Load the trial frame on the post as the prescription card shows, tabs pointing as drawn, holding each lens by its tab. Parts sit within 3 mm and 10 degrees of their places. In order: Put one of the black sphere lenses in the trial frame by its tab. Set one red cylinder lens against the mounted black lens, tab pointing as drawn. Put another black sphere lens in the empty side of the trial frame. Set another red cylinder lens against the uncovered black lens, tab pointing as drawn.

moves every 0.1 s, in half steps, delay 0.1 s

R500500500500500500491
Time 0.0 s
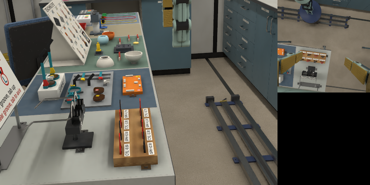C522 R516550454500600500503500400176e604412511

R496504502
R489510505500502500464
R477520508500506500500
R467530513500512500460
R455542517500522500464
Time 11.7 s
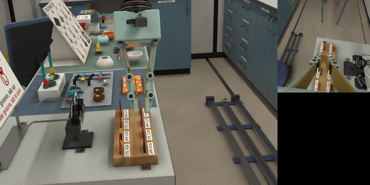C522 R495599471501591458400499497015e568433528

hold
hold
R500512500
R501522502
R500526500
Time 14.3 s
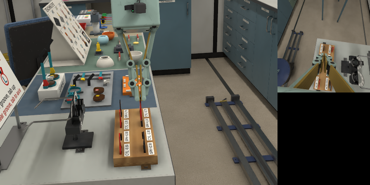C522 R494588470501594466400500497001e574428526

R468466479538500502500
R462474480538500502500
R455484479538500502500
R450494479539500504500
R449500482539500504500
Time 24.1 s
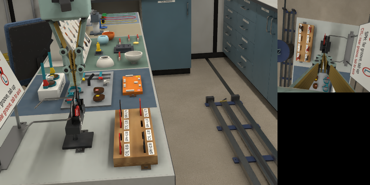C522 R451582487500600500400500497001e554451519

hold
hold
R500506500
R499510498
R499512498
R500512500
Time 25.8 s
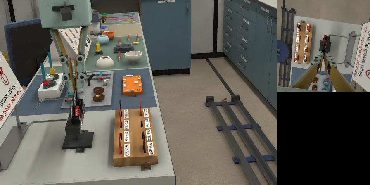C522 R451587486500600500400500497014e553453519

R500498500
hold
R500494500
R500486500
R500474500
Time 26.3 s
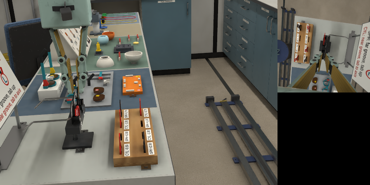C522 R451587486500600500400500497015e553453519

R503468496
R519472480502500499500
R540482457506500499500
R558498435513498500500
R568512424518500500500
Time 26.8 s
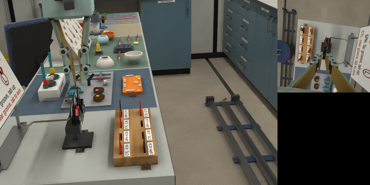C522 R455580482500600501400500497015e557448516

R572522418520500500500
R571524420520500500500
R566536425520500500500
R559550433519500498500
R543560451514500498500
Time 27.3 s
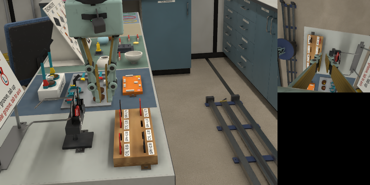C522 R473586461498598518400499497015e566448497

R526560470508500498500
R512548488504500498500
R505532496
R500514500
hold
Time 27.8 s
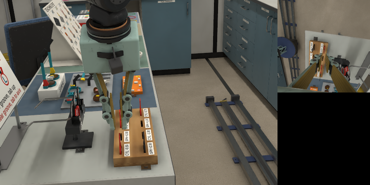C522 R480600454499596527400500497015e566456486

hold
hold
R503510501
R503522501
R500526500
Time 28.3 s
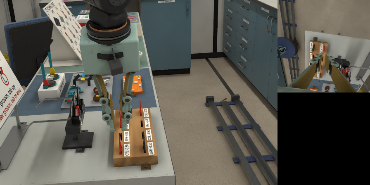C522 R480601454499597526400500497015e565457486

R500522500
R500514500
R500508500
hold
R500500500500500500485
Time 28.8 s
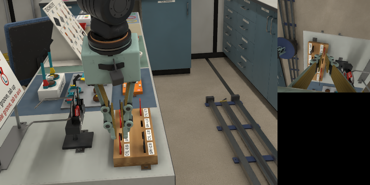C522 R480606454500597526400500497015e564459485

R500500500
hold
hold
hold
hold
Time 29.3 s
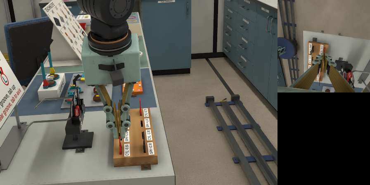C522 R480606454500597526400500497001e564459485

R500498500
R500492500
R500482500
R500466500
R500452500
R500436504496500500500
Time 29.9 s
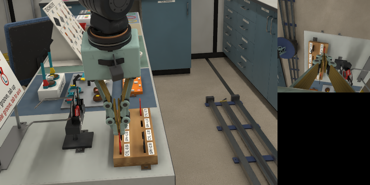C522 R480602454499597526400500497001e565457486

R495428513491500500500
R483422534481500498500
R471430556472500497500
R459450577468502497500
R452474586466502498500
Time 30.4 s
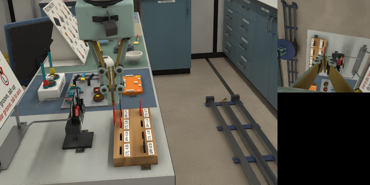C522 R477584461499599514400499496001e569444499

R445494590468500497500
R446502592468500497500
R445506590469500499500
R449508584472500502500
R450512568481500502500
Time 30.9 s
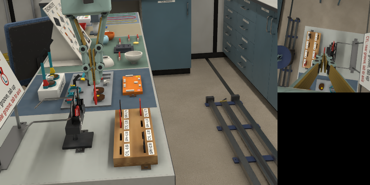C522 R463581484502599485400501496001e561440525

R456514547492500502500
R466514522498502501500
R480512509
R489508501
hold
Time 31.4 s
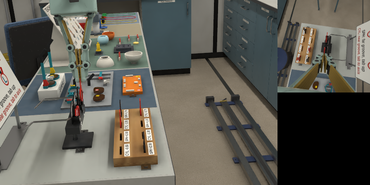C522 R453584495502597475400501497001e554446535

hold
hold
hold
R500504500
R500510500
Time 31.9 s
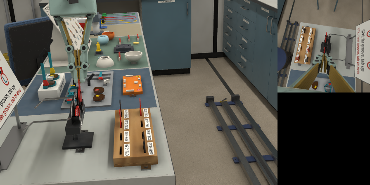C522 R452584495501597476400500497001e554446535

R500512500
R500512500
R500512500
R498512501
R500512500
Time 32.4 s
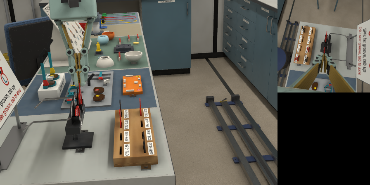C522 R452587495501597476400500497001e553447535

R500512500
hold
hold
hold
R500500500500500500510
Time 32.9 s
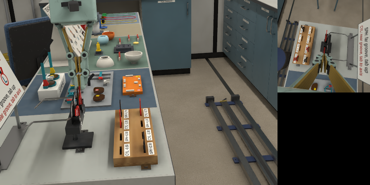C522 R452589495501597476400500497001e552448535

R500500500500500500509
hold
hold
hold
R501494502
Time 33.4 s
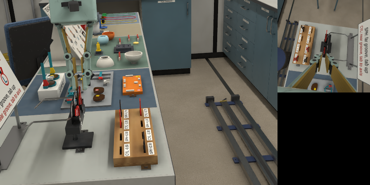C522 R452589495501597476400500497015e552448535

R501486502
R502476504
R502468504
R520460500504500500500
R544456490509500500512
